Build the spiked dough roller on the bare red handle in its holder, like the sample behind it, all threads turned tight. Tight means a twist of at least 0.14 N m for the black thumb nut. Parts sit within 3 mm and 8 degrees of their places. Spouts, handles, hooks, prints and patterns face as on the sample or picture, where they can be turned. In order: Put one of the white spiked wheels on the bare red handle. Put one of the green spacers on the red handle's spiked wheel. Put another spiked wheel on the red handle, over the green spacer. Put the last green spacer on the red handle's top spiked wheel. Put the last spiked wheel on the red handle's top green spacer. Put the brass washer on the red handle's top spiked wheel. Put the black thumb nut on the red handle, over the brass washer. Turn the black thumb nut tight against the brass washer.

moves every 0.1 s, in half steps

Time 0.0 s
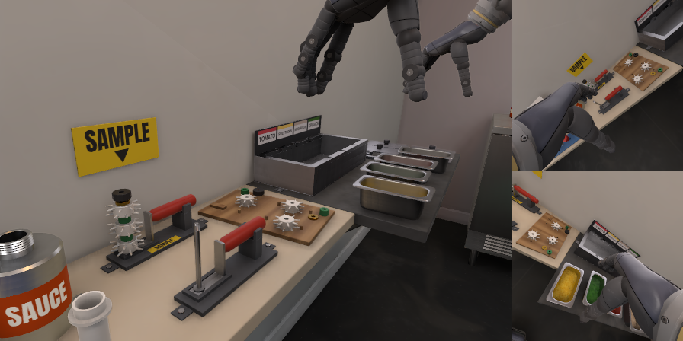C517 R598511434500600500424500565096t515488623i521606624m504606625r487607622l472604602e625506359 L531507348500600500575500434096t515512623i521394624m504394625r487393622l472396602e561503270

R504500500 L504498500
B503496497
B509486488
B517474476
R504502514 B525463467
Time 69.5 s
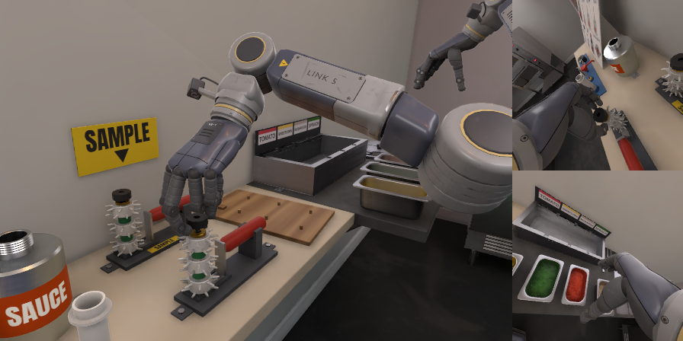C517 R626511485500600500439500579096t515488623i521606624m504606625r487607622l472604602e638506406 L480552358500600500553500585036t515479624i524428625m506427625r491460566l478461559e560524337

L504498502500430498500m500505500
L504498500498456500500t500496500i500505500m500505500
L504498500500478500500t500496500i500505500m500505500
L504498498500498500500m500505500
L504498500500518500500t500496500i500501500
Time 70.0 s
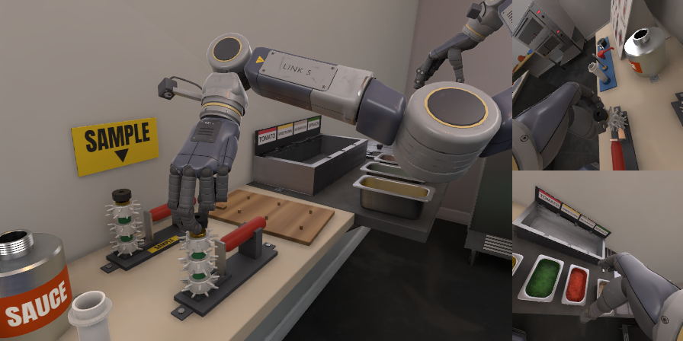C517 R626511485500600500439500579096t515488623i521606624m504606625r487607622l472604602e638506406 L480552358500600500530500595025t516474624i524434626m506434626r491460566l478461559e556519348

L504498500500540500500t500499499i499502499m500501499e513516458
L506498500500560500500t500491498i499505499m500504498r499500498l500500499
L506498500500578500500t500487496i499509497m500506497r500500497l501500497
L504498500502588500500i499509498e536530425
L504498500502592500500t500488497i499510497m500506498r500500497l501499497
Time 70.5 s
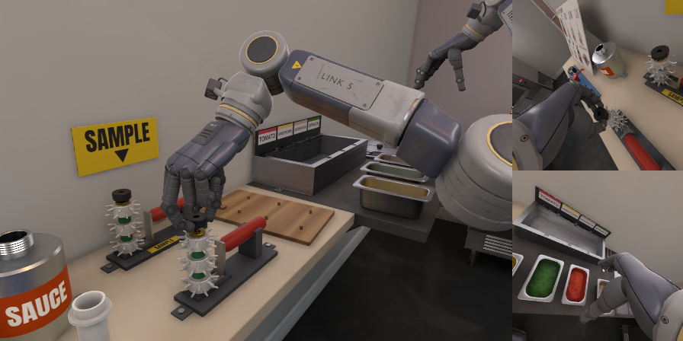C517 R626511485500600500439500579096t515488623i521606624m504606625r487607622l472604602e638506406 L481553358500600500582500557021t516471624i524434625m506436625r491460564l479461557e563526331

L506498500500594500500t500486496i498511497m500507498r500500497l501499497
L506498502500596500500t501484495e535516449
L504498502502596500500i498512497m500508497r500500497l500500498
L504498500502594500500r500500497l500500498
L504498500502594500500l500500498
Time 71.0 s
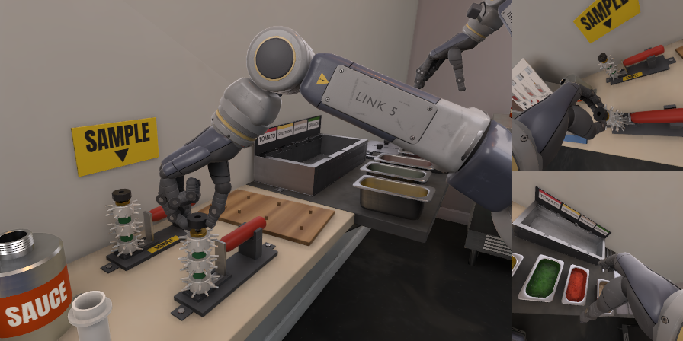C517 R626511485500600500439500579096t515488623i521606624m504606625r487607622l472604602e638506406 L481552357500600499596500472021t515471623i524435626m506436625r491460559l479460553e571530319

L504498500500594500500r500499498l500499498
L504498500500594500500
L504498500502588500500
L502498500502576500500t502485496i499510497m500506498r499499499l500499499e461450533
L504498500500552500500t501493498i499504499m500503499
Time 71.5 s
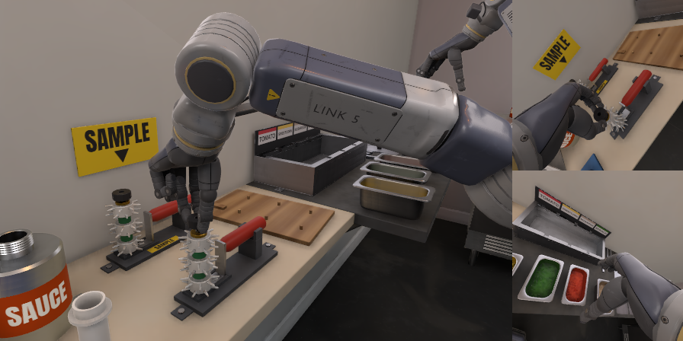C517 R626511485500600500439500579096t515488623i521606624m504606625r487607622l472604602e638506406 L481553357500600500549500413021t515472624i524435625m506436625r490459557l479459551e565522323

L504498500498526502500t500500499i500499500m500499500r500501500l500501500
L504498500500510502500t500501500i500498500m500498500r501501501l500501501
L504498500t500502500i500497500m500496500
Lt500503500i500496500m500495500
Lt500506500i500493500m500492500r500500502l500500502
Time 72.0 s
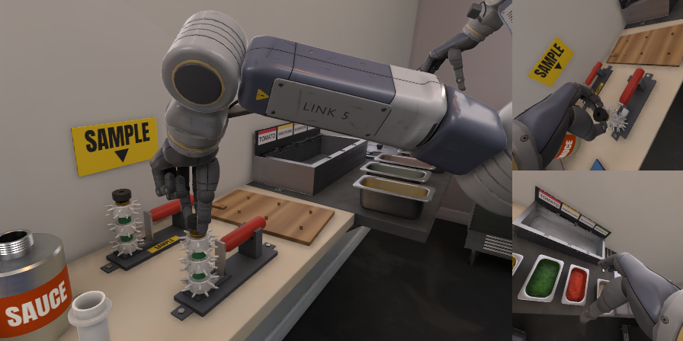C517 R626511485500600500439500579096t515488623i521606624m504606625r487607622l472604602e638506406 L481553357500600500542500409029t515476624i524431626m506432625r491460558l478460552e563520325

Lt500505501l501501504
Lt500503501r499499505l500501503
L504498498500482500500i500499500r499500504l501502503
L504496498500456500500r499501503l501501503
L504498500500432500500m500500501r500500502
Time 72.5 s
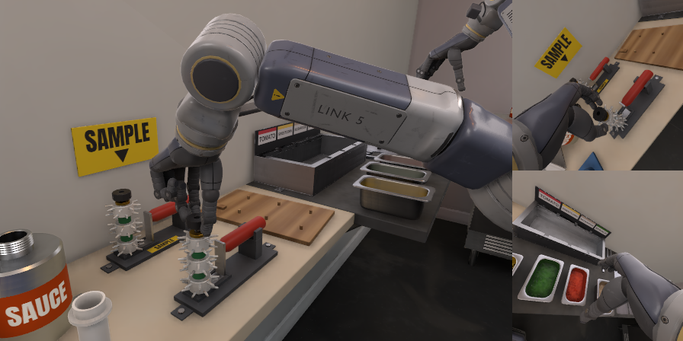C517 R626511485500600500439500579096t515488623i521606624m504606625r487607622l472604602e638506406 L481553357500600500561500421038t515480625i524426626m506426625r490460563l479462557e566523322

L504498502500416500500r500500502l500500502
L504498502500406500500r500500502e525522477
L502496502500404500500r500500502
L502498502500404500500l500499501
L502498504502400500500
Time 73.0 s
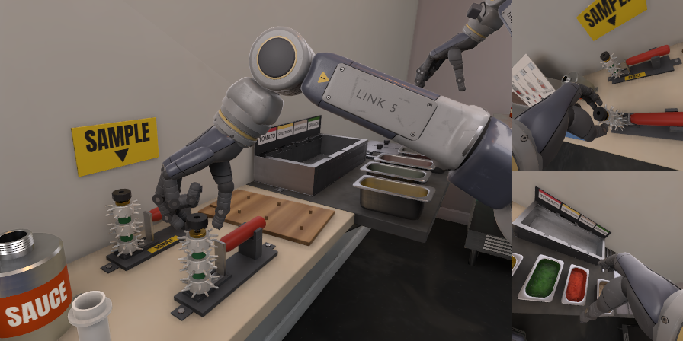C517 R626511485500600500439500579096t515488623i521606624m504606625r487607622l472604602e638505406 L481553357500600499599500487038t515480625i524426626m506426626r490460566l479462559e571529318

L500498502500398500500e469488541
L500498502500398500500
L502496500500398500500
L502496500500398500500e452466579
L502496500498408498500t500494500i500506500m500506500
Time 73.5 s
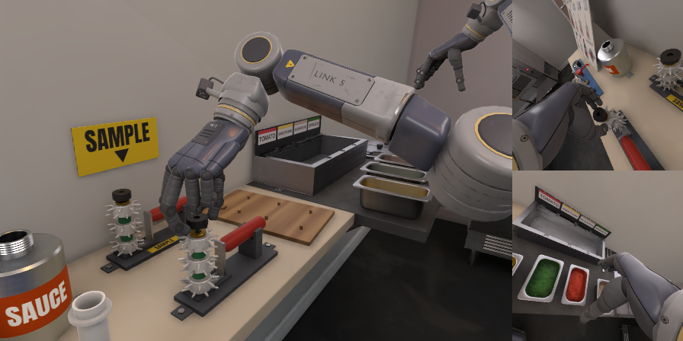C517 R626511485500600500439500579096t515488623i521606624m504606625r487607622l472604602e638506406 L480553358500600500562500579038t515480625i524427626m506427626r490460566l479461559e561524333

L504496500498426498500
L504498500500450500500i500506500m500506500
L504498500500474500500t500495500i500506500m500505500
L504498500500496500500t500498499i500502499m500502499
L504498500500514500500t501492498i499504499m500504498r500500498l500500499
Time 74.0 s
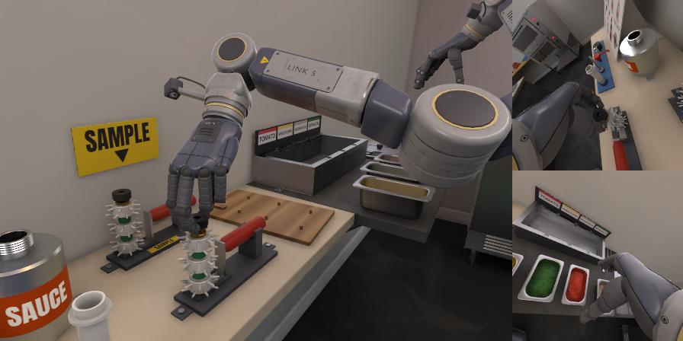C517 R626511485500600500439500579096t515488623i521606624m504606625r487607622l472604602e638506406 L480552358500600500536500593025t515473624i524434625m506433626r490460566l479461559e556519345

L504498500500534500500t501486496i499507498m500507497r500500497l501500497
L504498500500556500500t502482494i498509497m500509496e521520446
L504498500500578500500t501483495r500500497l501499497
L506498498502596500500t500483495i498510497m500510497r500500497l501500498
L506498498502604500500l500500498e546530425
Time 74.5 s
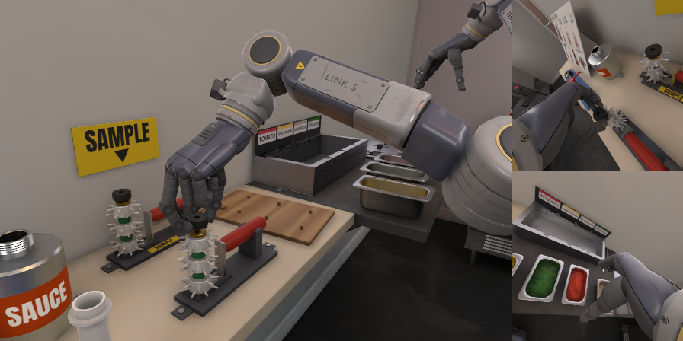C517 R626511485500600500439500579096t515488623i521606624m504606625r487607622l472604602e638505406 L481553358501600500587500550022t516471624i523434625m506434625r490460562l479460555e563526329

L504498500500608500500r500500497l500500498
L504498500500606500500l500500498e535512451
L504498500502604500500
L504498498502602500500r500499497l500499498e510488478
L502498498502600500500
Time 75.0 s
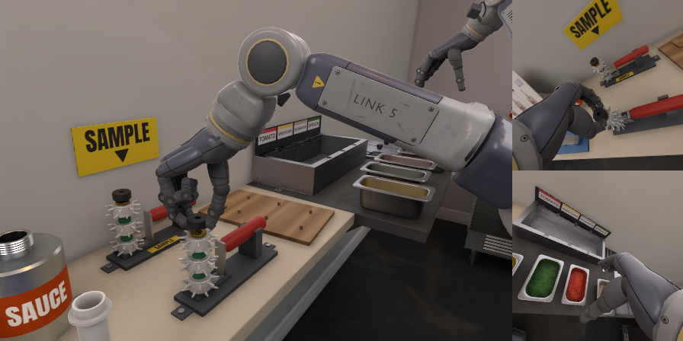C517 R626511485500600500439500579096t515488623i521606624m504606625r487607622l472604602e638506406 L481553357501600499590499456022t516471624i523435625m506434625r490460558l479460553e571528317

L502498498502596500500
L502498500502584502500
L502498500500568502500t499488497i500506499m500506498r500499499
L504498500500540500500t500497500i500501500m500502500r500499500
L504498498500516500500t500501500i500499500m500499500r500500501
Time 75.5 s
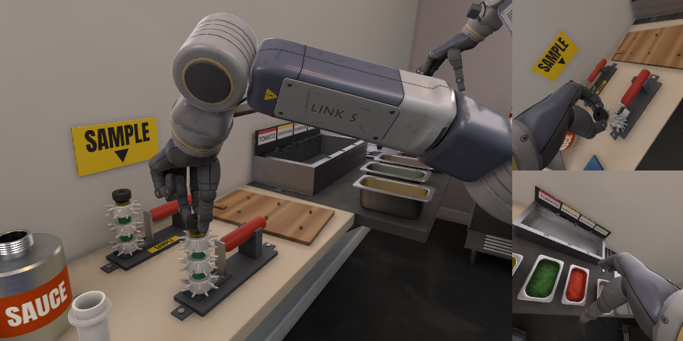C517 R626511485500600500439500579096t515488623i521606624m504606625r487607622l472604602e638506406 L481553357500600500550500413023t516472624i524434625m506434626r491458557l479459552e565521323

L504498498t500502500i499497500m500498500r500501501
Lt500503500i499496500m500496500r500501500
Lt500506500i500495500m500494500r500500501l500500501
Lt499506500i500495500m500494500r500500504l501502502
Lm500497500r500501504l500501505
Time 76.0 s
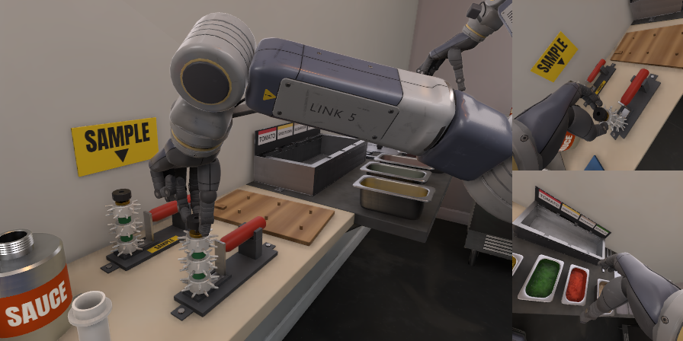C517 R626511485500600500439500579096t515488623i521606624m504606625r487607622l472604602e638506406 L481553357500600500549500413036t516478624i523428625m506427626r491459560l479460553e564521323

Li500499500r500502503
L504496500500494500500r499500504l500501503e504498494
L504496500500470500500l501501502e516512480
L504496500500444500500r500499503l500500502
L504498500500424500500r500500502l500500502
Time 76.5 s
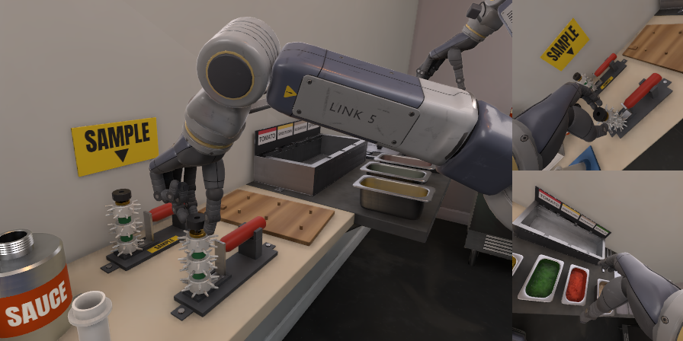C517 R626511485500600500439500579096t515488623i521606624m504606625r487607622l472604602e638506406 L481553357501600500572499431038t515480624i523427625m506427626r490460565l479461558e568524319

L504498502500410500500e524538489
L502498504500402500500
L502498502500400502500
L502498502500398502500
L502498502500398500500
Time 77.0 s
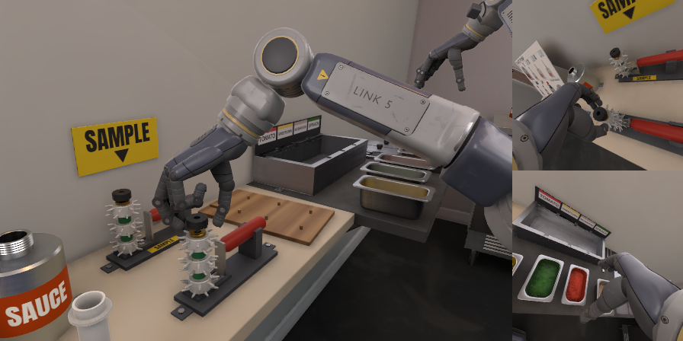C517 R626511485500600500439500579096t515488623i521606624m504606625r487607622l472604602e638506406 L481553358500600500600500506038t515480624i523427625m506427626r490460566l478461559e570530320

L500496502500398500500
L500498500500398498500e453466565
L502498500500398498500e452454573
L502496500498402500500t500495500i500505500m500506500
L502496500498420500500
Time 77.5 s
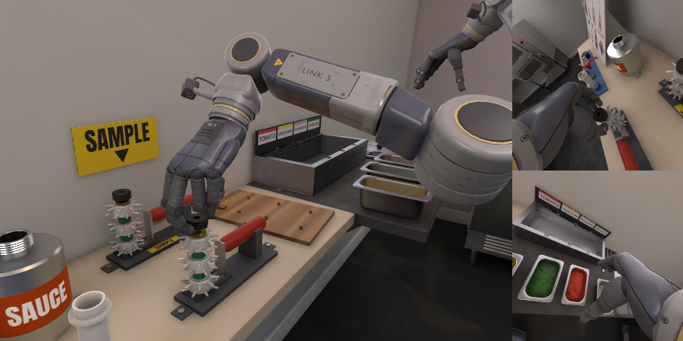C517 R626511485500600500439500579096t515488623i521606624m504606625r487607622l472604602e638505406 L480553358500600500548500588033t515478624i523429625m506430626r490460566l478461559e559522338

L504498500498440500500i500505500m500506500
L504498500500464500500t500496500i500505500m500505500
Lt500496500i500504500m500501499
L504498500500508500500t500496500m500501499
L504498502500526500500t500497499m500504498
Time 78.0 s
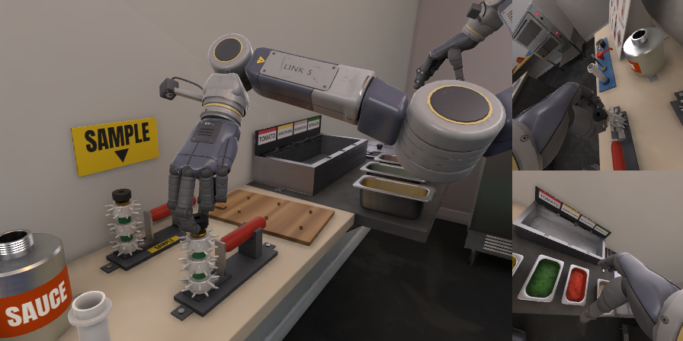C517 R626511485500600500439500579096t515488623i521606624m504606625r487607622l472604602e638506406 L480553358500600500532500595024t515472624i524434626m507432626r490460566l478461559e556518346

L504498500500548500500t500491497i499505498m499508497r500499498l501499498e515518450
L506498500500568500500t500488496i499507497m499510497r500500497
L506498500500582500500i499507498m500508498l501499497
L504498500500590500500t499489497r500500497e538528427
L504498500500594500500r500500497l500500498
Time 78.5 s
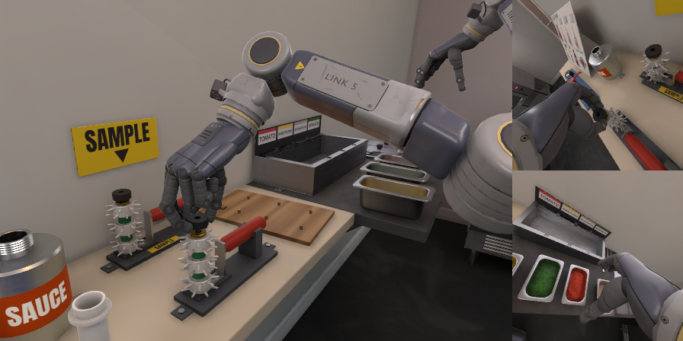C517 R626511485500600500439500579096t515488623i521606624m504606625r487607622l472604602e638506406 L481553358500600499586500551021t516471624i523435625m506434625r490460562l479460556e563525329

L506498500502594500500t499488497m500508497l500500498
L504498498502594500500t499486496i499507498m499509497r500500497l500500498e535512451
L504498498500594500500t499484496i499508498m499510497l500499498
L504498498500594500500t499483495r500499497l500499498
L504498498502594500500t499482495i499509498m500510497l500499498
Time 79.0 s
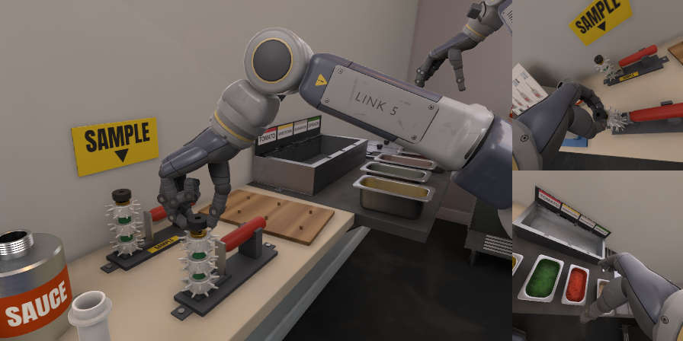C517 R626511485500600500439500579096t515488623i521606624m504606625r487607622l472604602e638505406 L481553358500600499594499466021t516471624i523436625m506435625r490459558l478459553e571528317

L502498498502594500500m500510496l500499498
L502498498500592500500r500499499
L502498498500584502500
L502498498500570502500t499488497i500505499m500507498
L504498500500544500500t500497499i500501499m500502499
